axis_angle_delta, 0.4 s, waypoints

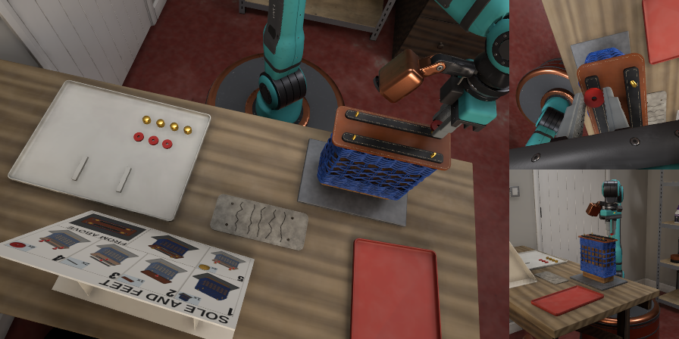R 455 269 279, 0 0 -100, 99 -17 0, 26. Base. Camera 823 -96 826, -41 2 -91, -6 100 5

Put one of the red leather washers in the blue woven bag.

position: 0.0 0.0 -0.5; gripper: 0.0
base: 0.0 0.0 0.0
